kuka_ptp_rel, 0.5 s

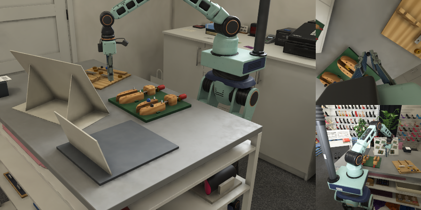R joints 22 51 -7 70 7 61 -3, 584 -268 98, -1 1 -100, -46 -89 -1, 14. Torso joints 429. Base. Camera 1461 1073 638, -61 -68 -40, -75 66 1

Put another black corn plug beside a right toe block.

PTP_REL {A1 -10.61, A2 -3.06, A3 2.97, A4 4.90, A5 -2.67, A6 -2.17, A7 1.44}
GRIP(7.6)
